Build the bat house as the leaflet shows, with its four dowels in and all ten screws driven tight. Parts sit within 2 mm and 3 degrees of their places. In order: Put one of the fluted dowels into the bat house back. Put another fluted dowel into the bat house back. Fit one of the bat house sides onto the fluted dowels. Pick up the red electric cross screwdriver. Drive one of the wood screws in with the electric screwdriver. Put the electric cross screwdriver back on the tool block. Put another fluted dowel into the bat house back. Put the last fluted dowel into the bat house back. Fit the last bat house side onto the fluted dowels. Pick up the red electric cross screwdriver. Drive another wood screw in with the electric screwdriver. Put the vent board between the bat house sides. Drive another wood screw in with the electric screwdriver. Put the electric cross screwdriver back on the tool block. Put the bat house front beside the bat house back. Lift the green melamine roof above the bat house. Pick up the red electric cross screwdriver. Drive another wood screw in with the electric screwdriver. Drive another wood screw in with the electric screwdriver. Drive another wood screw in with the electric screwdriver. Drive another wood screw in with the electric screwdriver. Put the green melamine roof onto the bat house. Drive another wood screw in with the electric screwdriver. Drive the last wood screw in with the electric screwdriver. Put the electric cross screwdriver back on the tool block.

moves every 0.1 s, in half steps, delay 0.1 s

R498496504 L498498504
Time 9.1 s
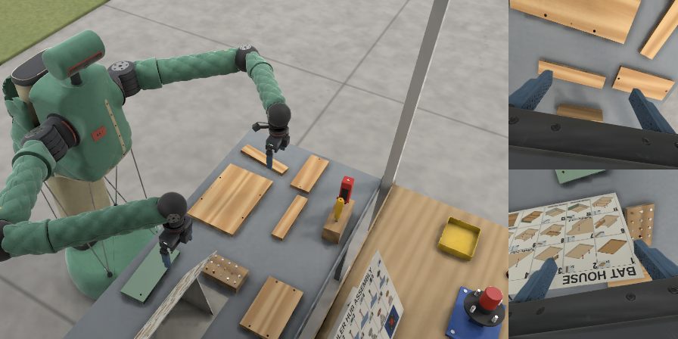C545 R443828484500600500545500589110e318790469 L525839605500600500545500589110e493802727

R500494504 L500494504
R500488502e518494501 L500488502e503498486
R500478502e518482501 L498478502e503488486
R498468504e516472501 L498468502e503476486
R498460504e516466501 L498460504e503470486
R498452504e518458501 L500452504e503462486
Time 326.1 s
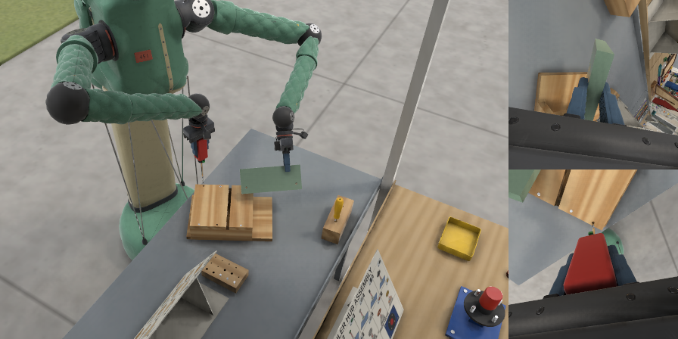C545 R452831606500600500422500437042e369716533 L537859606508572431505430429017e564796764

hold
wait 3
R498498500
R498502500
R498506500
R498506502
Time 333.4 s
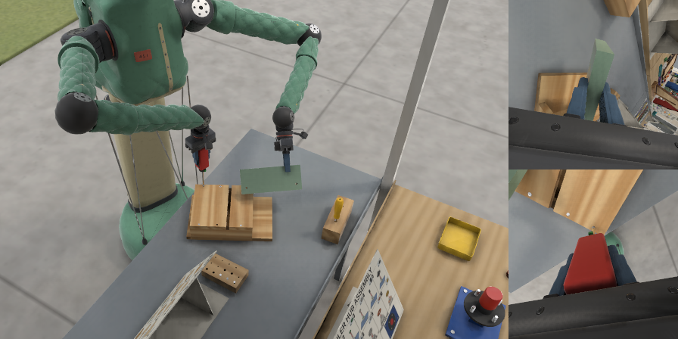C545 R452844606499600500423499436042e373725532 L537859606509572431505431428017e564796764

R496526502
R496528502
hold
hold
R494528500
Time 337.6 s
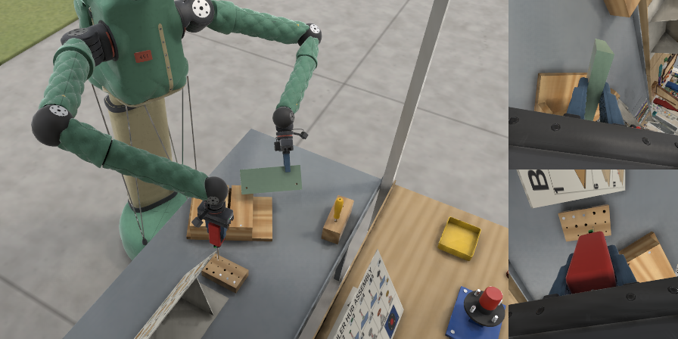C545 R472843511501600500411500546042e356731527 L537859606508572431505431428017e564795764

R504540472498512500500
R500528494
R498512502
hold
hold
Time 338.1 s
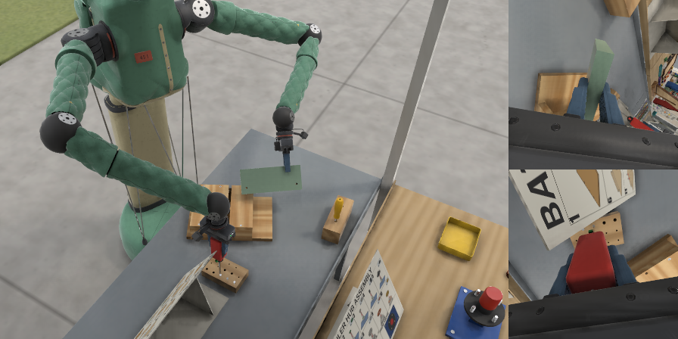C545 R473851505501600500415501553042e360737527 L537859606508572431505431428017e564796765

hold
hold
hold
R498504504
R498510504
R498514504
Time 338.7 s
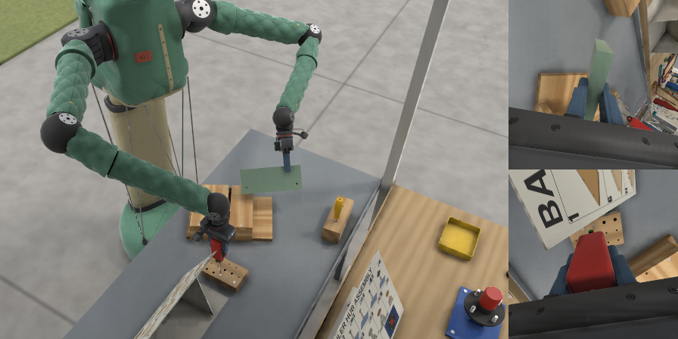C545 R473852506501600500415501552042e361738527 L537859606508572431505431428017e564796764

R498512502
R496510502
hold
hold
hold
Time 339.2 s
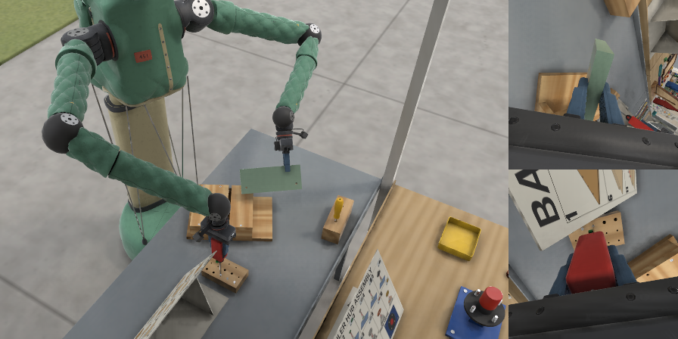C545 R474853506501600499415501552042e362739527 L537859606508572431505430428017e564796764

hold
hold
hold
hold
hold
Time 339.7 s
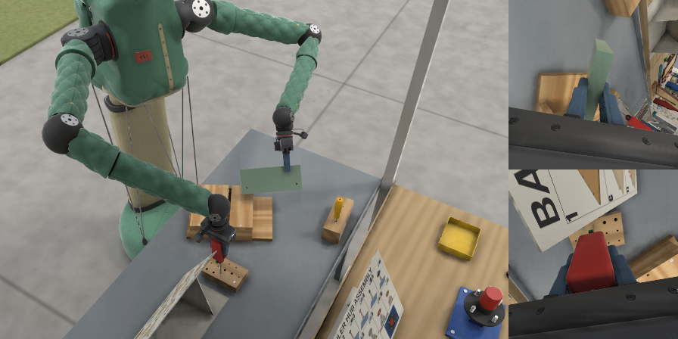C545 R474853506501600499415501552042e362739527 L537859606509572431505430428017e564796764

hold
hold
R496490502
R496472502
R496448500
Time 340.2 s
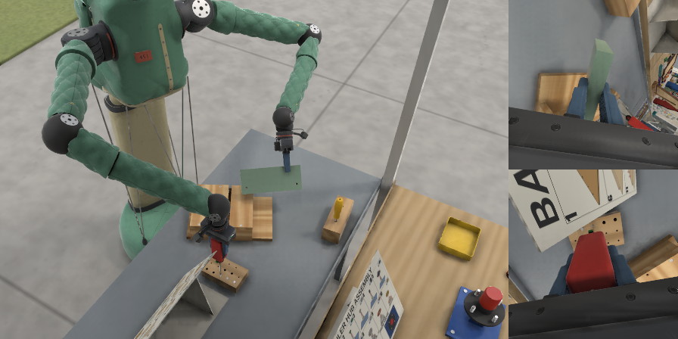C545 R473853506501600500415501552042e361739527 L537859606508572431505431428017e564796764

R496430504
R495428518500494500500
R494434538500488500500
R490442574500478500500e500470504 L496496502
R488448603500468500500e498466506
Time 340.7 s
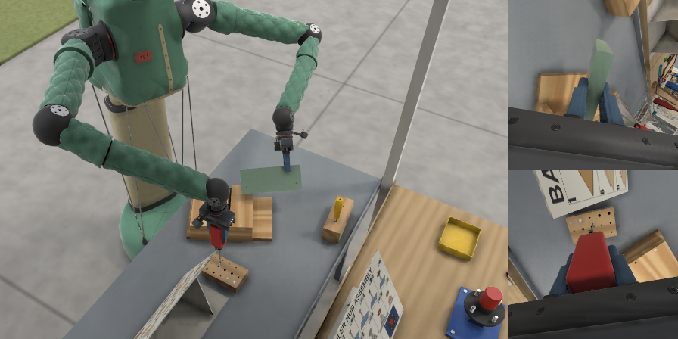C545 R473837511501600500412501548042e357731527 L537859606509572431505430428017e564796765

R487448623500462500500e500468506
R484448631502460502500e502472506
R484446629502460502500e506472506
R485456621502462500500e512480507
R488482599502470500500e520494503
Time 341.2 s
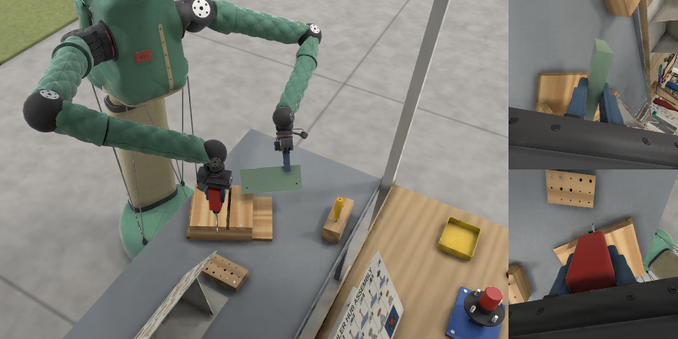C545 R469825542500600500401500516042e353720529 L537859606508572431505430428017e564796764

R492512572502478500500e526512500
R494526540502488500500e526522498
R495526516e522524497
R496512502
R496502502
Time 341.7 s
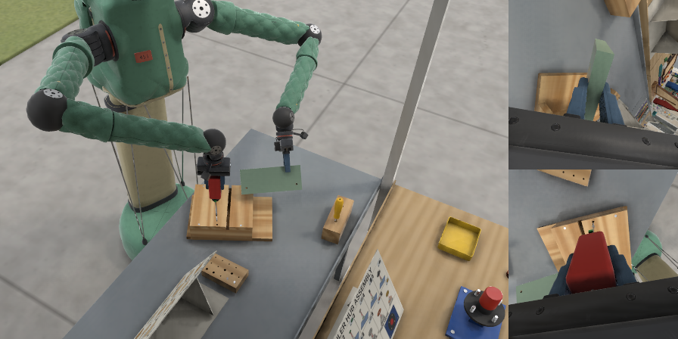C545 R468829555500600501400500502042e355719530 L537859606508572431505431428017e564796764

hold
hold
hold
hold
R498498498
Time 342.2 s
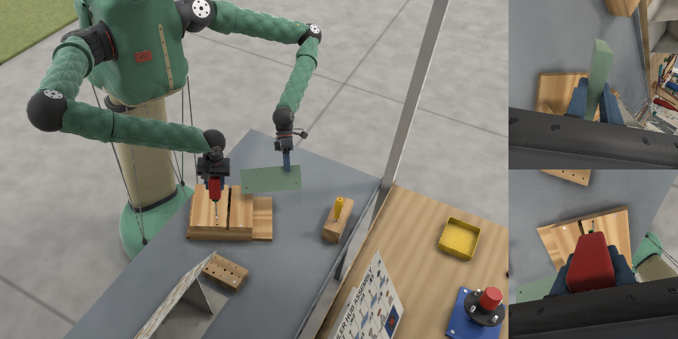C545 R468829555500600501400500502042e356720530 L537859606509572431505430428017e564796764

R498502498
R496506498
R496506500
R496506502
R498506502
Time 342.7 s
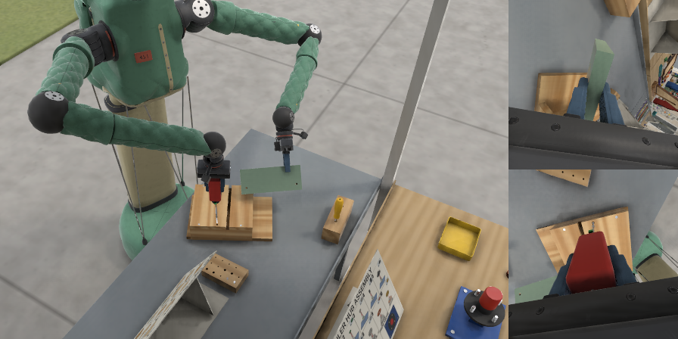C545 R468831555500600501400500502042e356721529 L537859606508572431505431428017e564796764

R498508502
R498508500
R496508500
R496506500
R496508502
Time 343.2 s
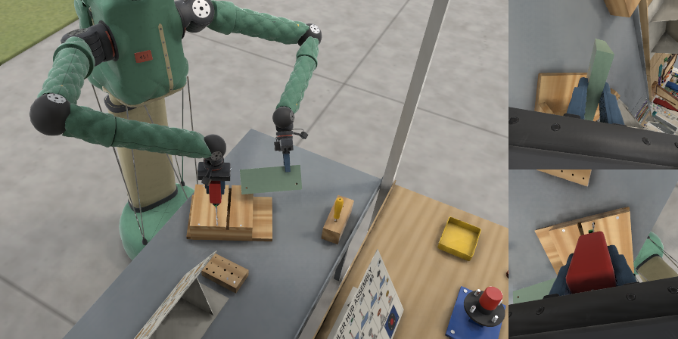C545 R468834555500600501400500502042e357723529 L537859606508572431505431428017e564796764

R496508502
R496508502
R496508502
R496508502
R498506500
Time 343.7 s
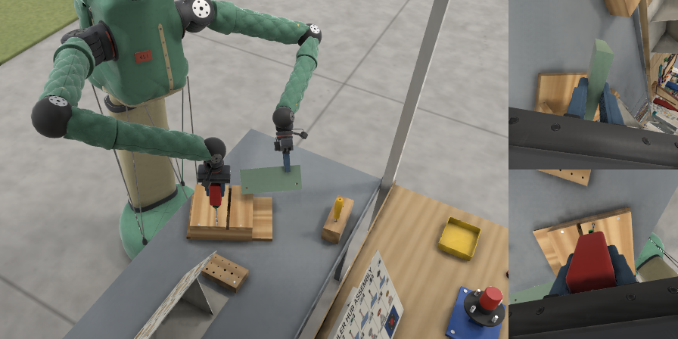C545 R468838555500600501400500502042e358725529 L537859606508572431505431428017e564796764

R498506500
R496508500
R496496502 L498498500500500500500
L498498500
R498496500
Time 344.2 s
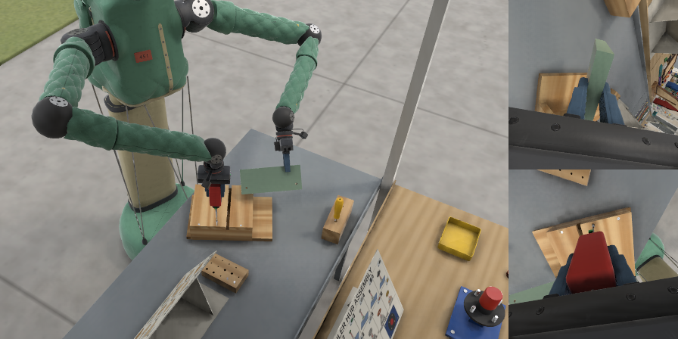C545 R468838555500600500400500502042e358725529 L537859606509572431505431428017e564796764

hold
hold
hold
R496498502 L496494502
R496504500
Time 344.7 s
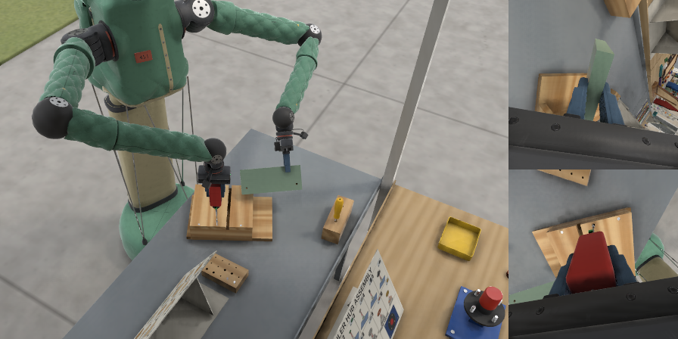C545 R468838555500600501400500502042e358725529 L537859606509572431505431428017e564796764

R496510500
R496516500500500500500
R496522500
R496526500
R496530500
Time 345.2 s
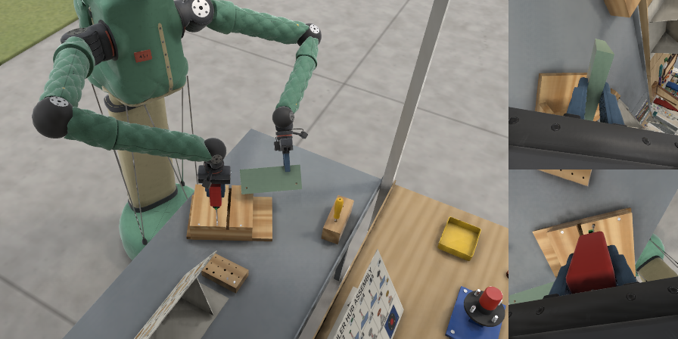C545 R469838555500600500400500502042e358726528 L537859606509572431504431428017e564796764

R494532500
R494534500
hold
hold
hold
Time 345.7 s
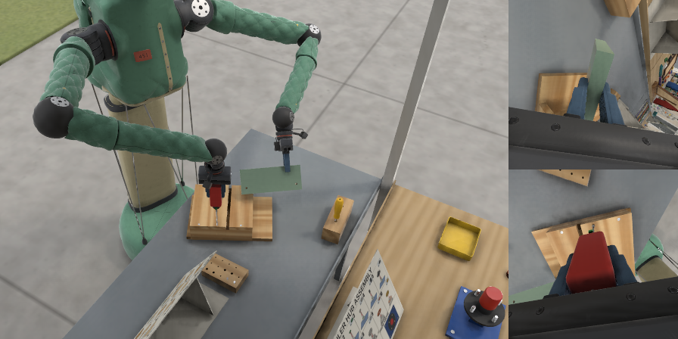C545 R469839555499600501400499501042e359726528 L537859606509572431505431428017e564796763

hold
R494532502
hold
R494532502
hold
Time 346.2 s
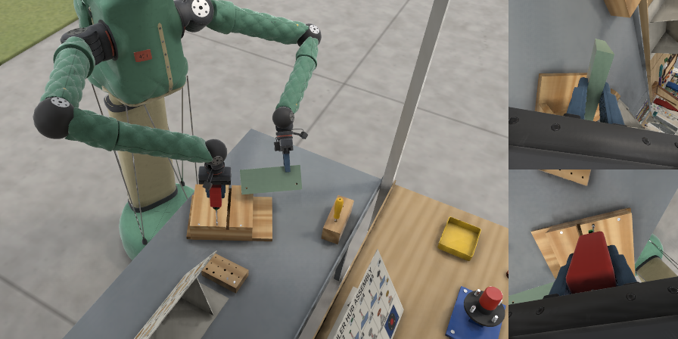C545 R469839555499600501400499501042e359727528 L537859606509572431505431428017e564796763

hold
hold
hold
hold
hold
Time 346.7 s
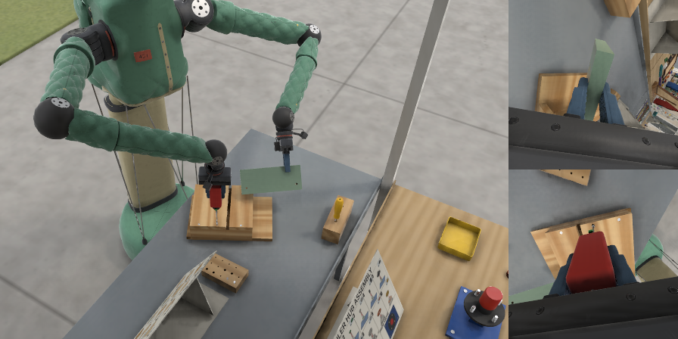C545 R469840555499600501400499501042e359727528 L537859606509572431505431428017e564796763

R494530502
R494530502
R494532502
hold
R496532502
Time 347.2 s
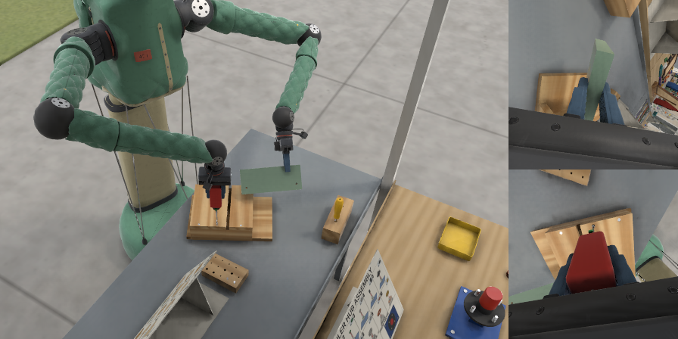C545 R469840555499600500400499501042e359727528 L537859606509572431504431428017e564796764

hold
R494532502
R494532500
R494532500
R494532502
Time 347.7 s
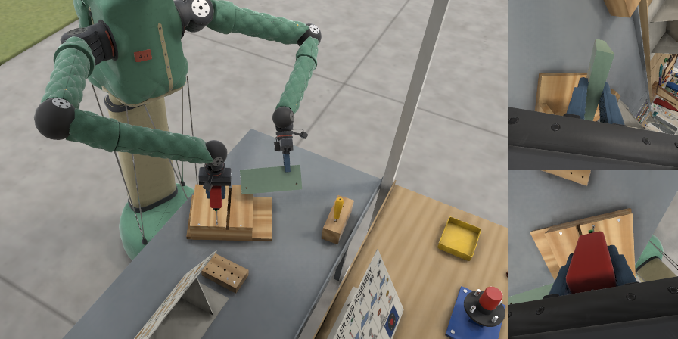C545 R469841555499600501400499501042e359728528 L537859606509572431505431428017e564796763

R494532502
R494532502
hold
R494532502
R494532502
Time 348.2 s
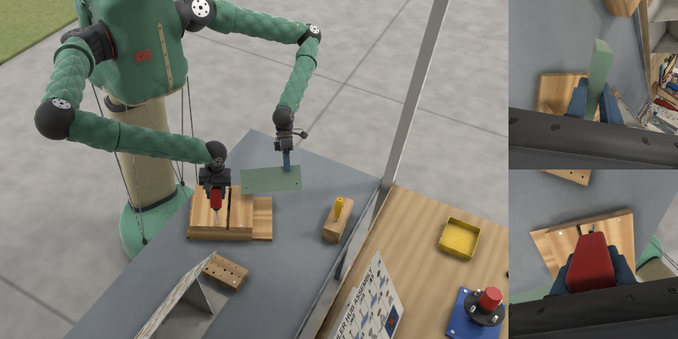C545 R469841555499600501400499501042e359728528 L537859606509572431505431428017e564796763

R494532502
hold
R494532502
hold
hold
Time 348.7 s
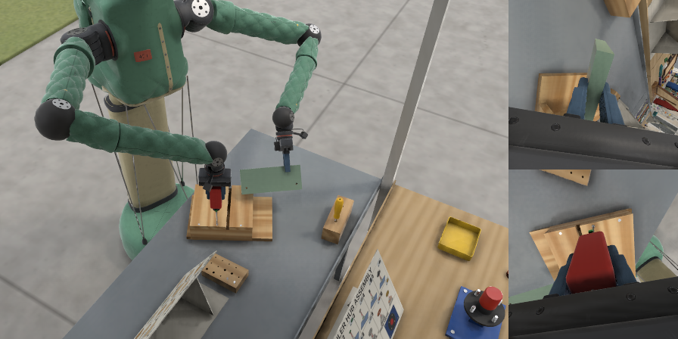C545 R469841555499600500400499501042e360728528 L537859606509572431505431428017e564796763

hold
hold
R496530500
hold
R494532502
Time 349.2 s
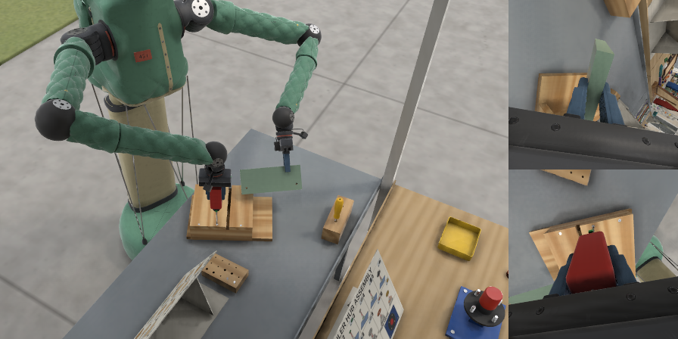C545 R469842555499600501400499501042e360728528 L537859606509572431505431428017e564796763

hold
R494532502
hold
hold
R494532502
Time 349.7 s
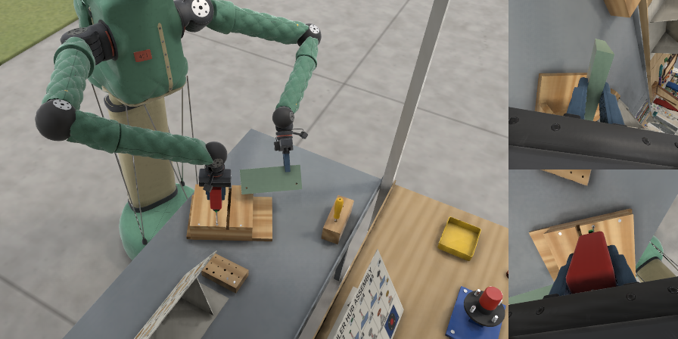C545 R469842555499600500400499500042e360729528 L537859606509572431505431428017e564796763

hold
hold
R494532500
hold
hold
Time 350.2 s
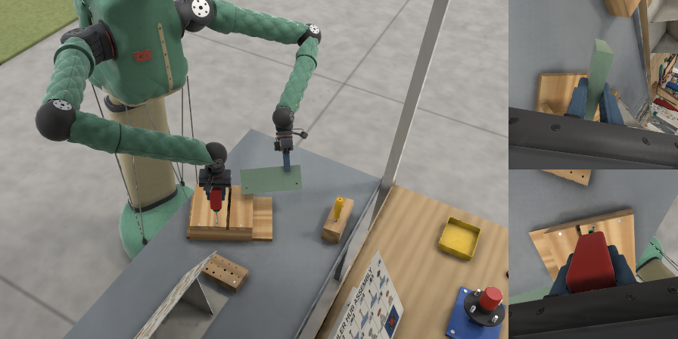C545 R469843555499600501400499500042e360729528 L537859606509572431505431428017e564796763

R494532502
hold
R494532502
hold
R494532502
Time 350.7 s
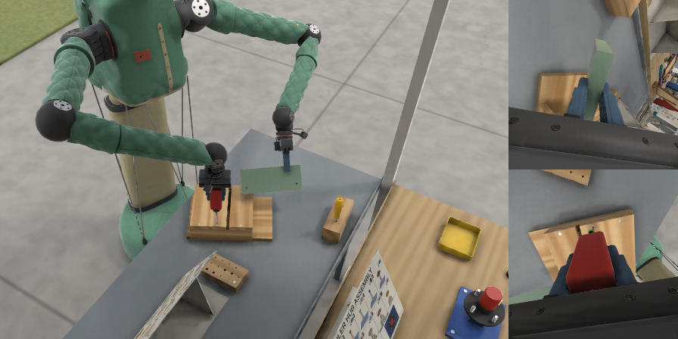C545 R469843555499600501400499500042e360729528 L537859606509572431505431428017e564796763

hold
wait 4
R494518502
R494500500
R494470500
R490440493 L496490502
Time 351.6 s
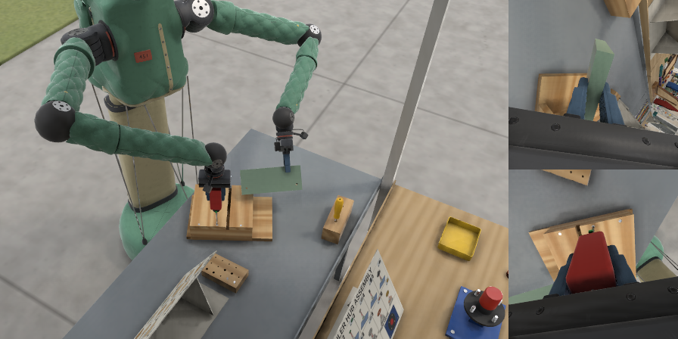C545 R468843555500600501400500501042e359729528 L538859606509572431505431428017e564796764

R468434468e464470502 L492476504
R441456438e438490496 L486460505500502500500
R423478413e424502496 L460442502502510498500
R418490401e424510498 L428434496506518494500
R418494395e424514500 L390456492511526491500
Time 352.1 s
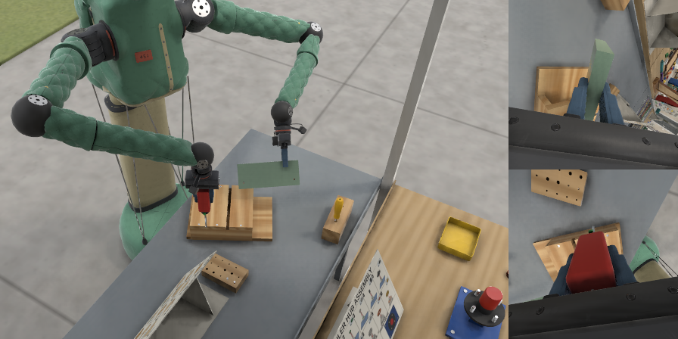C545 R457832541500600501400500502042e344724528 L533850606507573432500432427017e565793764

R420492395e430520500 L368486490513534489500
R420492397e432516502 L356502492515538489500
R420492399498500498500e436518504 L354504493515538489500
R420490403e442516507 L350504497517538489500
R423490409e454518505 L352502497517540489500
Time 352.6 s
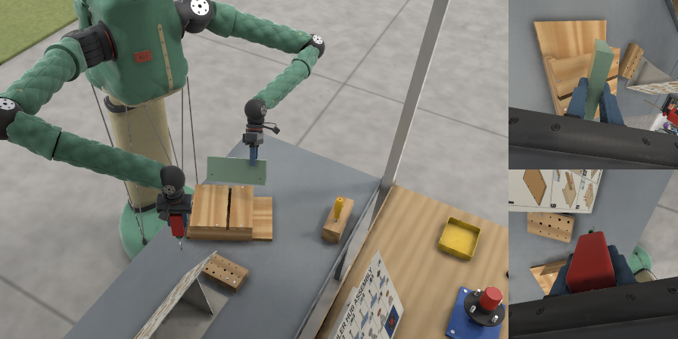C545 R435831510501600500400501502042e318727529 L495848603495582443466445424017e566801740

R434490424e468514504 L356502496515538489500
R447492439e484512501 L356504492515538487500
R464494458 L357506486517542487500
R481494475 L365504474519546485500
R493496490 L377504453523552483500
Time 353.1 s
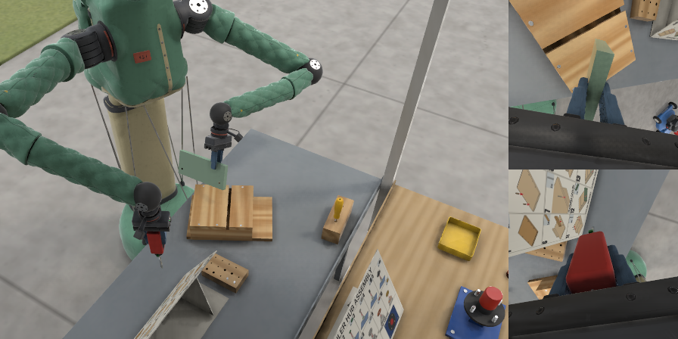C545 R423830496501600500400501502042e309728531 L462850600489590458437461433017e562808712

L392504432525558481500
L413504417525560481500
L425504409525560479500
L430500404525562479500
R500492506 L435506408523558481500
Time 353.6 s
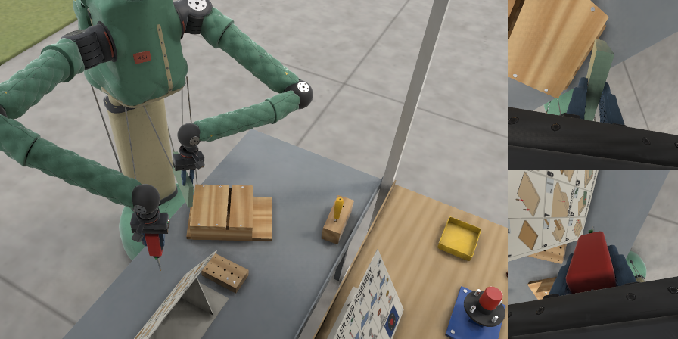C545 R423831495501600500400501502042e309729531 L438852579492599486405488471017e547803665

L448534427519546485500
L463566448515534489500
L491584475506518494500
L514578493502506498500
L524554503
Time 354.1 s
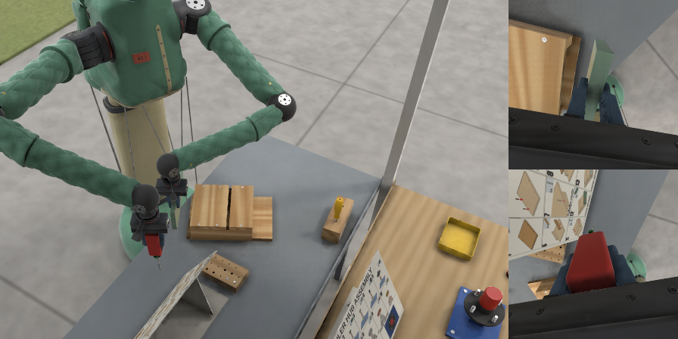C545 R423831495501600500400501502042e309728531 L428867564500600500400500502017e529799640

L518534505
L508512504
hold
hold
hold
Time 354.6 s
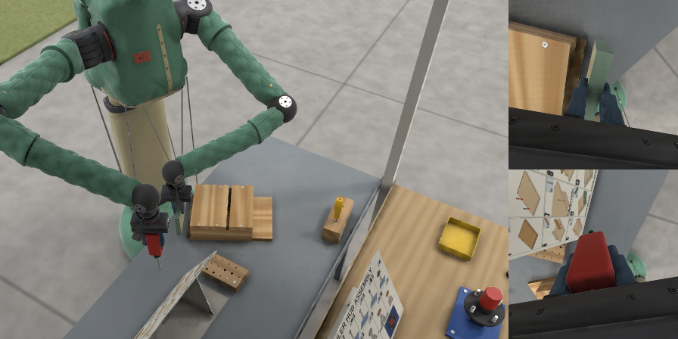C545 R423830495501600500400501502042e308728531 L431873564500600500400500502017e529803643

L502496504
L502496504
R504494506 L502496504
R504492506 L504496506
R504492506 L506496506
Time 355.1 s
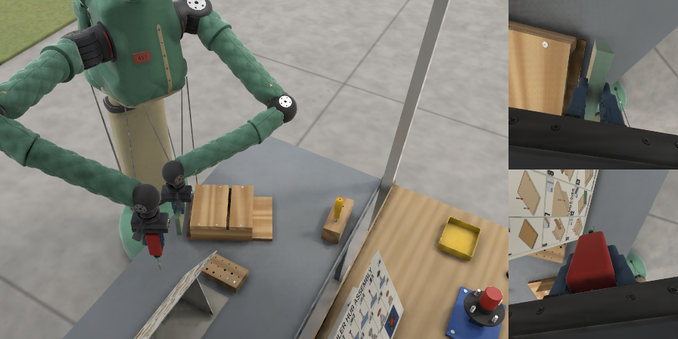C545 R423830495501600500400501502042e309728531 L432873564500600500400500502017e529803643

hold
hold
L502498504
L512502503
L522506501502500500500
L532510500
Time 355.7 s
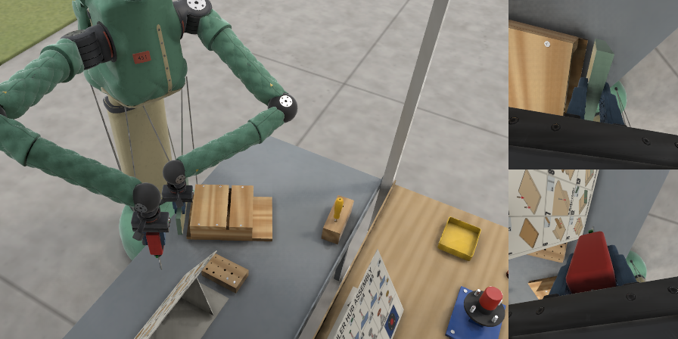C545 R423830495501600500400501502042e309728531 L433874564500600500400500502017e530803644

L532512498
L522514499502500498500
L512514503
L506510504
L506504502
